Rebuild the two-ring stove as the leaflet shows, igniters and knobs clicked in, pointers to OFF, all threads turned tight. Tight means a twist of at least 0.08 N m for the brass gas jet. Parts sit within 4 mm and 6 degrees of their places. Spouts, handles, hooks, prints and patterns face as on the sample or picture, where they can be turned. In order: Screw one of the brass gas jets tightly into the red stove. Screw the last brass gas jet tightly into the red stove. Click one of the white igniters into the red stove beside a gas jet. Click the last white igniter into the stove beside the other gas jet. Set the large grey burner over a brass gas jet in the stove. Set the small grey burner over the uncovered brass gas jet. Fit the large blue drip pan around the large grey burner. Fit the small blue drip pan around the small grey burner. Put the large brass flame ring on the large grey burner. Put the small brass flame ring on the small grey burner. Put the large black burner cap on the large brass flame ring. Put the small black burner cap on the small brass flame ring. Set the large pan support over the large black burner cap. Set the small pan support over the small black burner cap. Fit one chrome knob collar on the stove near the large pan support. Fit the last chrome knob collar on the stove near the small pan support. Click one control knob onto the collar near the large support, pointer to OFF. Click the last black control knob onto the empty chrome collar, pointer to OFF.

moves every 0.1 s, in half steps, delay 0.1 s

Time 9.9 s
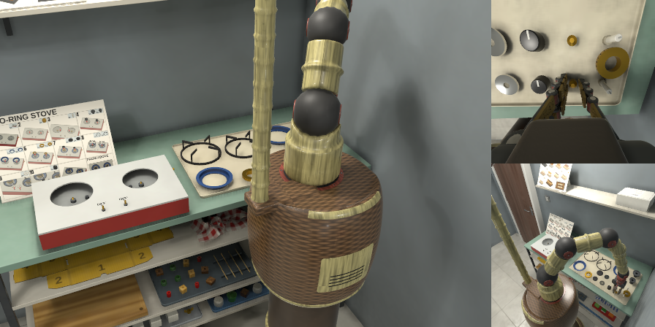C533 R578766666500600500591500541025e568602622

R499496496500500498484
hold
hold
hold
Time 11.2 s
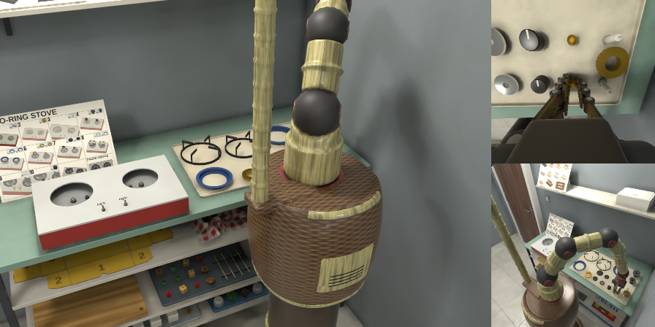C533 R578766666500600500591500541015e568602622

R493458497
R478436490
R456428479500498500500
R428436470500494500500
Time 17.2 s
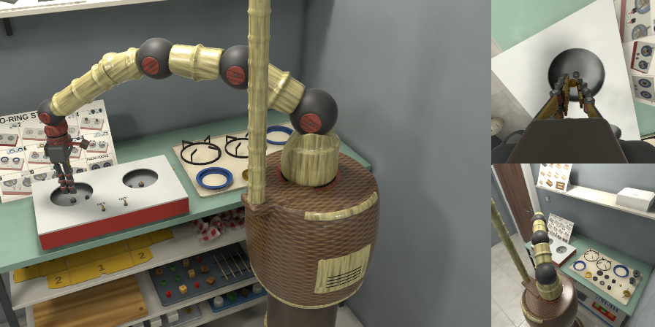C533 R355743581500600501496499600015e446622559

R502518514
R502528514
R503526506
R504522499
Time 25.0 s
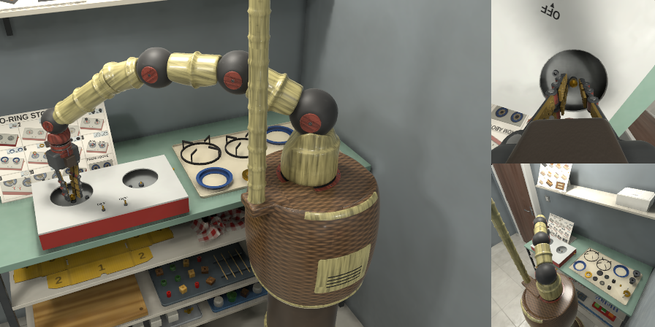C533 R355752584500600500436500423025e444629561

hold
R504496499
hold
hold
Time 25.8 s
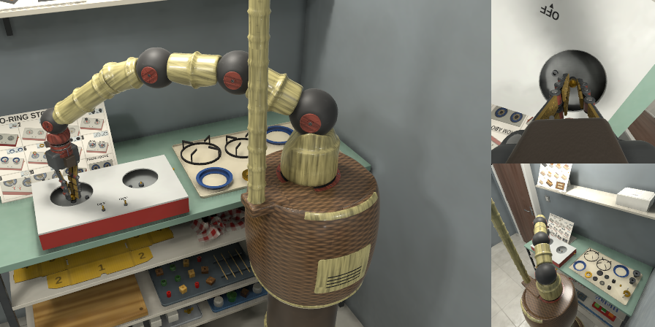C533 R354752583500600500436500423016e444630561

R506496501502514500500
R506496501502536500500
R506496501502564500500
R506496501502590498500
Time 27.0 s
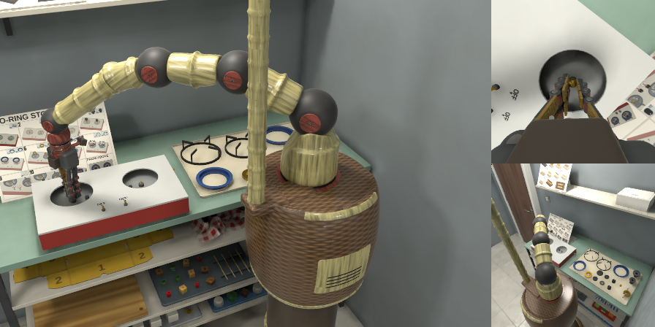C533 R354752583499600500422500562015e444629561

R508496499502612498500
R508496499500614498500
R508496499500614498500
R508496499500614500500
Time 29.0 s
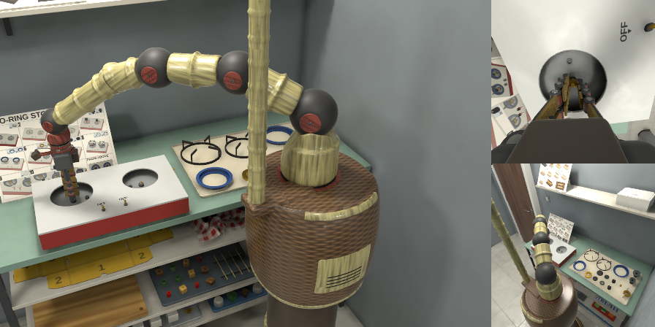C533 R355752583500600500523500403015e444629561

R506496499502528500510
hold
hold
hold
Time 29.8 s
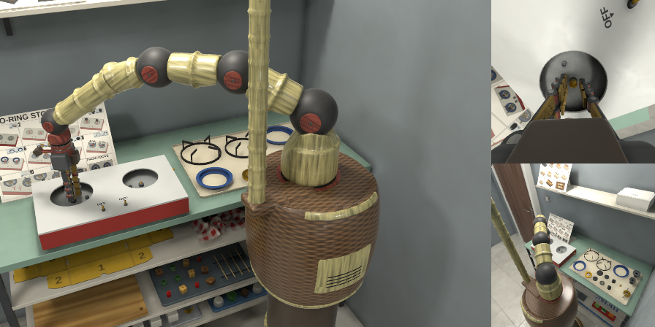C533 R355752583500600500499500400025e444629560

R504496499500436500500
R504496499498410500500
R504494499498396500500
R504494499500390500500
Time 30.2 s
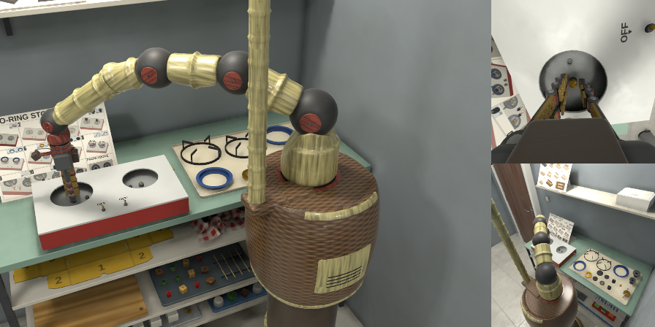C533 R355752583500600500530500404025e444630560

R504496497500390502500
R504496497500388502500
R504496499498388500500
R504494499500388500500
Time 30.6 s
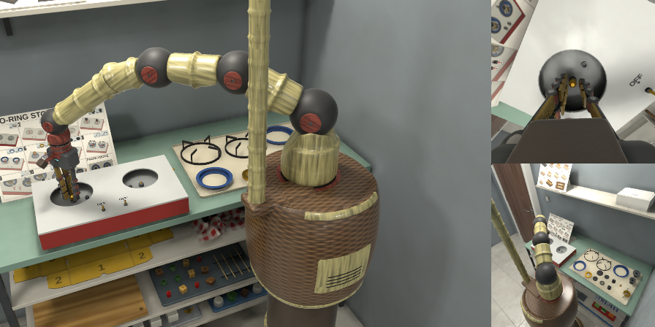C533 R355752583500600500592500460025e444629560

R504496499500390500500
R504496499500390500500
R504496499500390500500
R504494499498388500500
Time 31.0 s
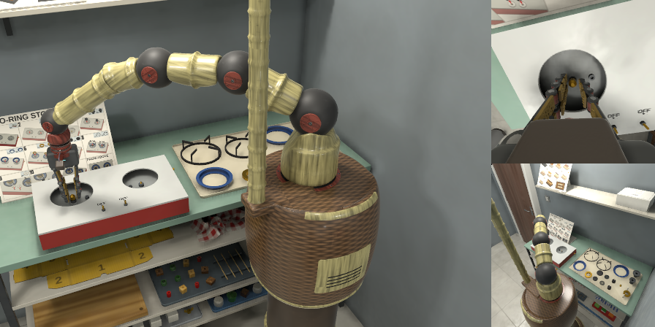C533 R355752583500600500596500526025e444630560

R504494497498388500500
R504494499500390500500
R504496499500390502500
R504496497500390502500
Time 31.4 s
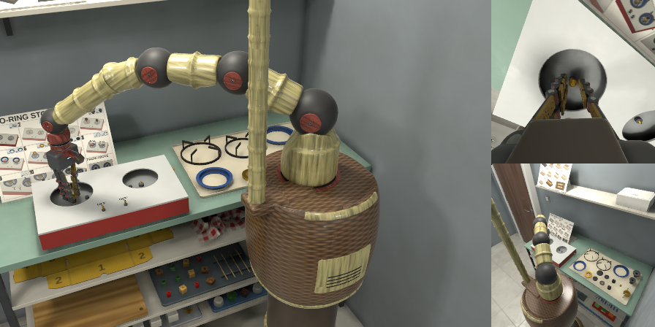C533 R355752584500600500542500591025e444630561

R504496497500388500500
R504496499500388500500
R504496499500388500500
R504496499500390500500
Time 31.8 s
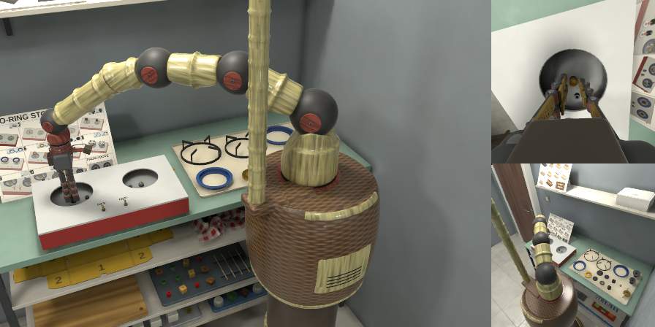C533 R355752583500600500467500594025e444630560

R504494497500390500500
R504494499498390500500
R504494499498388500500
R504496499500388502500
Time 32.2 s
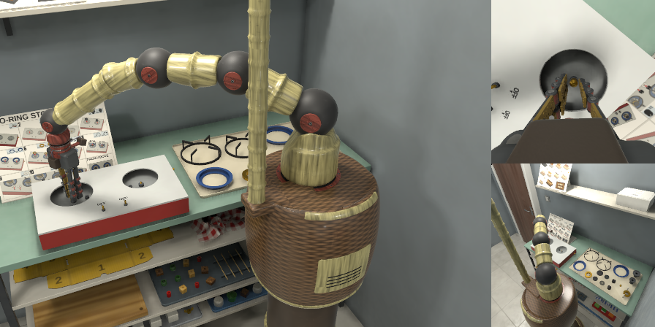C533 R355752583500600500410500544025e444630560

R504496497500390502500
R504496497500390500500
R504496499500398500500
R504496499498412500500
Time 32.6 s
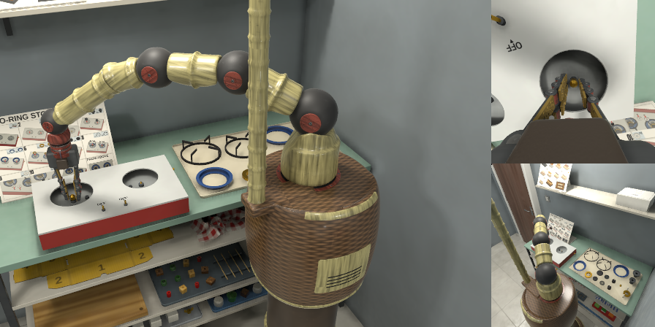C533 R355752583500600500405500469025e444630560

R504494499498432500500
R504494499500454500500
R504496499500474502500
R504496497500488502500
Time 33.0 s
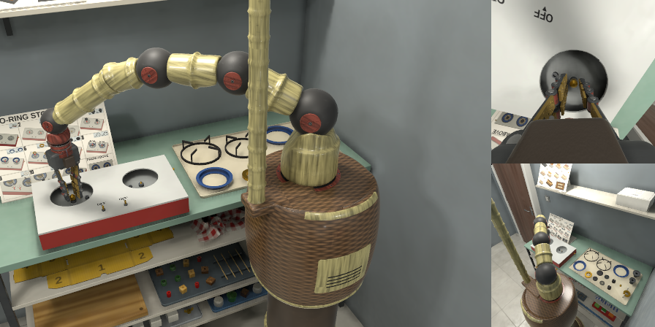C533 R355752584501600500431500427025e444630561

hold
hold
hold
R504496499500500500483
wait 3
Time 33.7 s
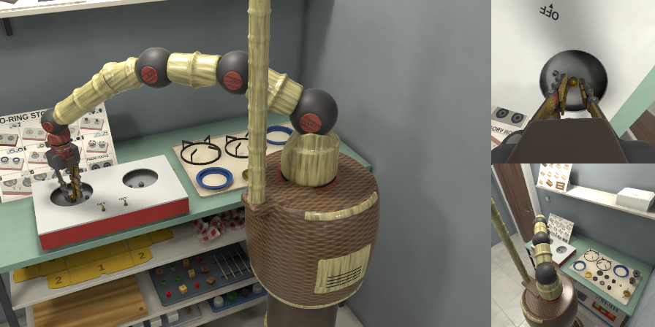C533 R355752583500600500435500424025e444629561

hold
hold
hold
hold
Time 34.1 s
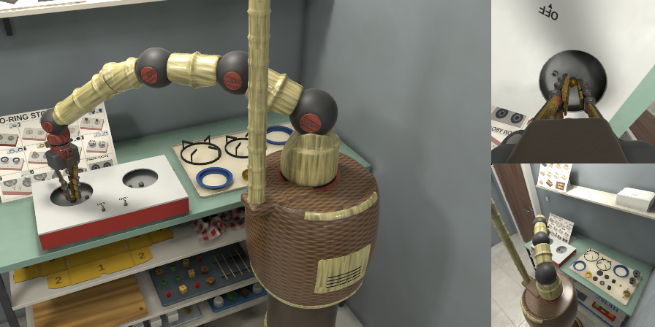C533 R355752583500600500435500424016e444629560

hold
hold
R504494501500514500500
R504494501500536500500
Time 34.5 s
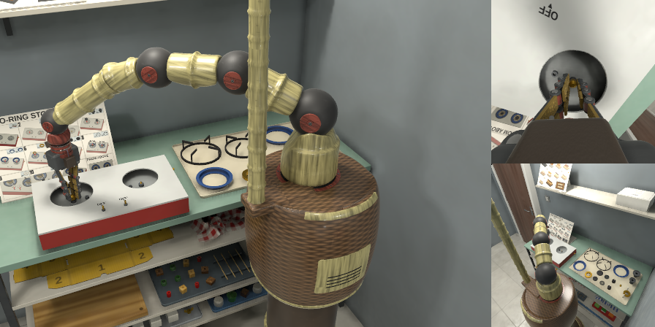C533 R355752583500600500435500424016e444629561

R504494501502564500500
R504494501502590500500
R506494501502606500500
R506494501500612498500
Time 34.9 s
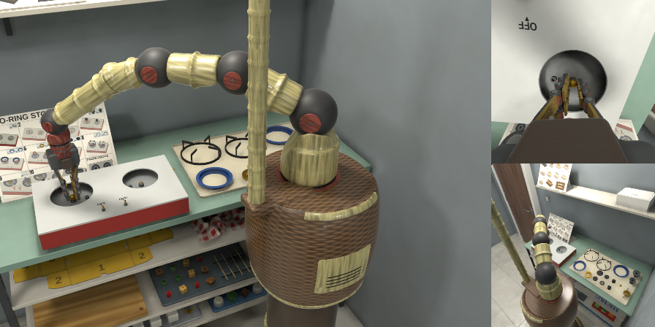C533 R354752583500600500411500454015e444629561

R506494501500612498500
R506494501502612498500
R506494501502612498500
R506494501502612498500
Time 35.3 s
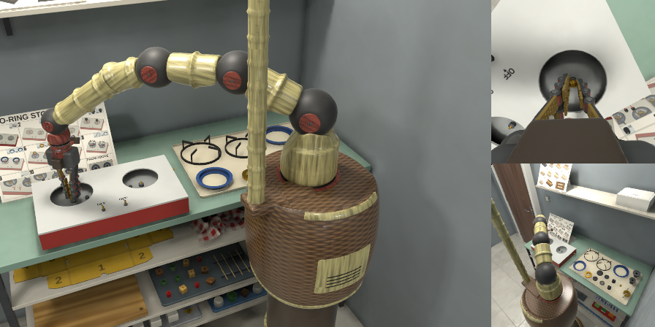C533 R354752583499600500404500529015e444629561

R508494501500612498500
R508494501500612498500
R508494499500612498500
R508494499502612498500
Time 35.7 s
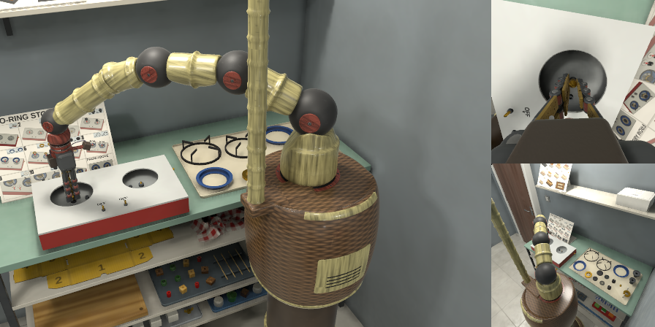C533 R354752583499600500444500583015e444629561

R508494499500612498500
R508494499500612498500
R508494499500612498500
R508494499500612498500
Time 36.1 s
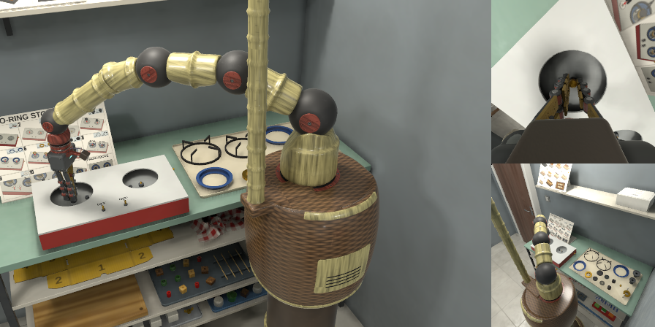C533 R354752584499600500526500596015e444629561

R508494499500614500500
R508494497500614500500
R506494497500612498500
R506494497500612498500
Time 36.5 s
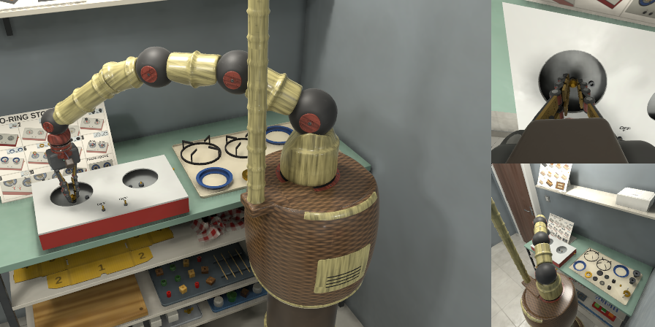C533 R354752584499600500581500558015e444629561

R506494497500612500500
R506494497500612500500
R506494497500612500500
R506494497500612500500
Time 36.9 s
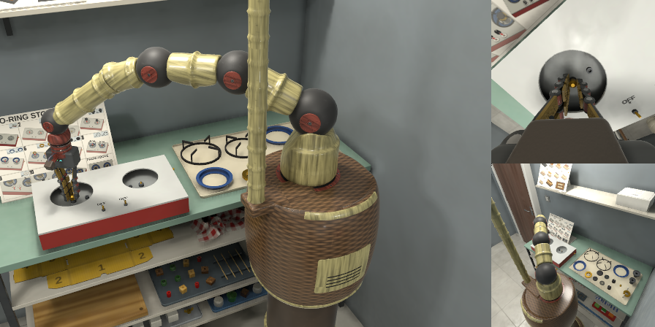C533 R355752584500600500599500485015e444629561

R504494497500612500500
R504494499500612498500
R504494499500604498500
R504494499502588500500
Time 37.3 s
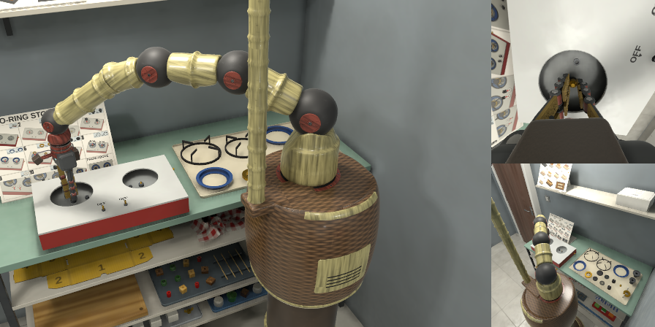C533 R355752583500600500560500420015e444629561

R504494499502566500500
R504494499500546500500
R504494499500528500510
hold
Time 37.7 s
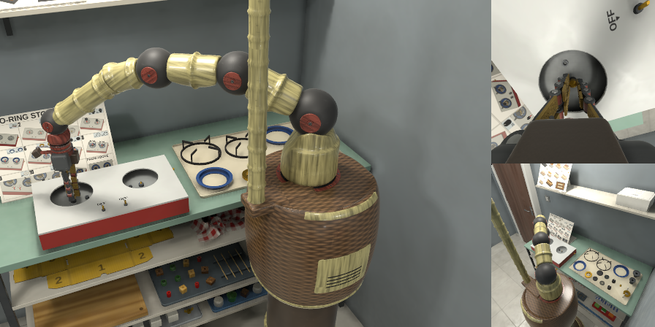C533 R355752583500600500505500400015e444630561

hold
hold
hold
hold
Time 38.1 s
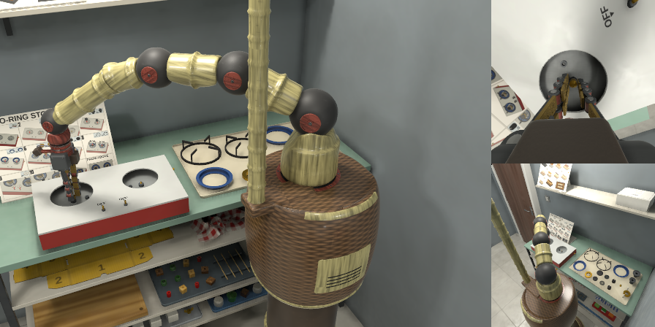C533 R355752584500600500500500400022e444630561

R504498497500488500500
R504496497500464500500
R504496499500436500500
R504494499500412502500
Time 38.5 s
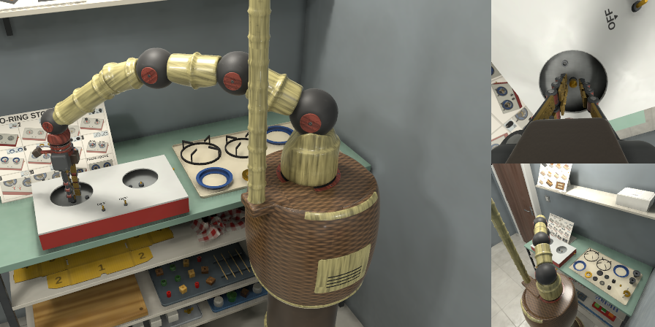C533 R355752583500600500510500400026e444630561

R504496499500396502500
R504494497500390500500
R504496497500388500500
R504496499498388500500
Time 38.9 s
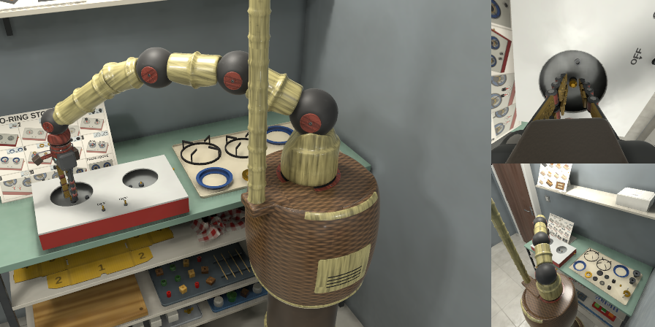C533 R355752584500600500563500422026e444630560

R504496499498390500500
R504494499500390500500
R504494499500390502500
R504496499500388500500
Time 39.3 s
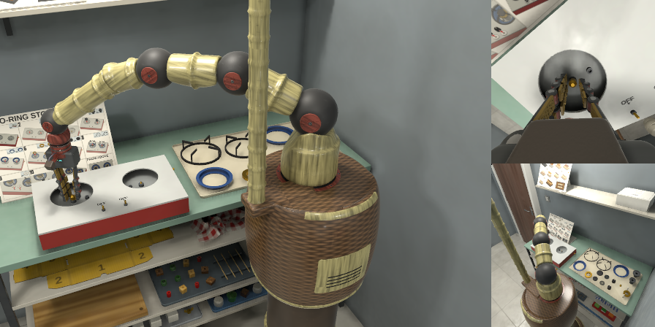C533 R355752583500600500599500488026e444630561

R504496499500388500500
R504496497500388500500
R504494499498390500500
R504496499498390500500
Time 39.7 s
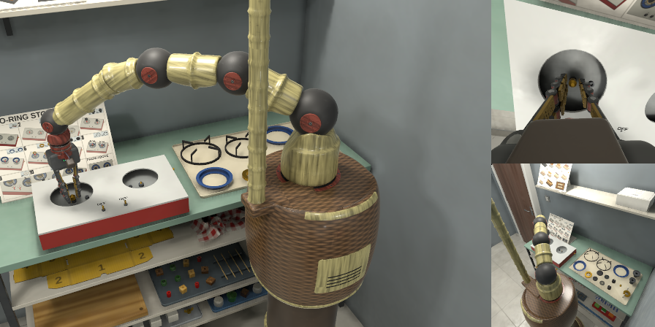C533 R355752583500600500573500568026e444630560

R504496499500390500500
R504496497500388502500
R504494497500388502500
R504494499500390500500
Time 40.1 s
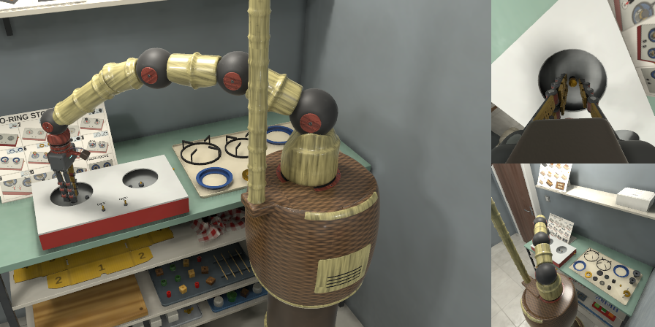C533 R355752583500600500505500600026e444630560

R504496499500390500500
R504496499500390500500
R504496499498388500500
R504494499498388500500
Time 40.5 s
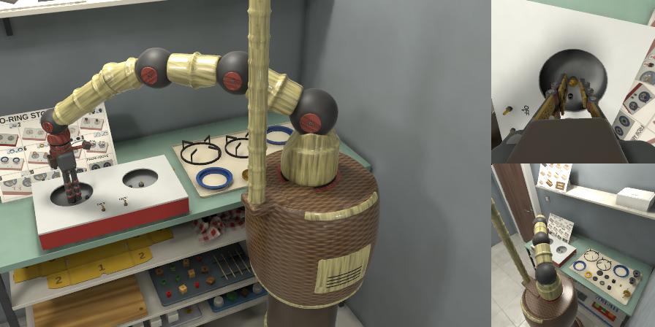C533 R355752583500600500441500581026e444630560

R504496499500388500500
R504496497500390502500
R504496497500390502500
R504494497500390502500
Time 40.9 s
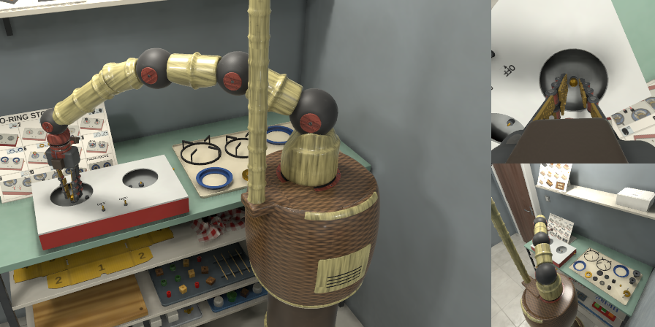C533 R355752584501600500401500516026e444630560

R504494499500398500500
R504496499500412500500
R504496499498432500500
R504496499498454500500
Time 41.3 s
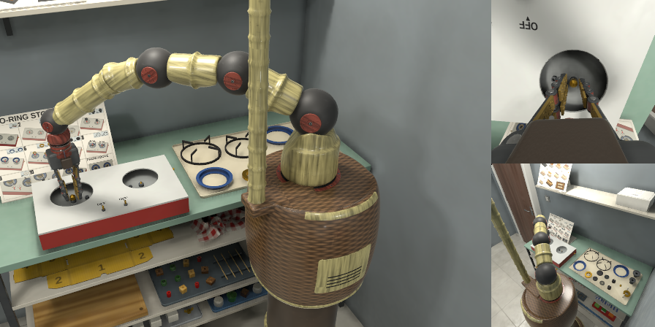C533 R355752583500600500419500441026e444630560

R504494499500474500500
R504496499500488500500
hold
hold
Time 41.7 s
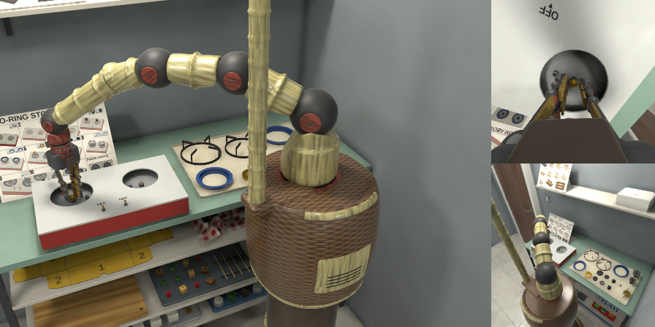C533 R355752584500600500435500424026e444630561

R504494497500500502483
hold
hold
hold
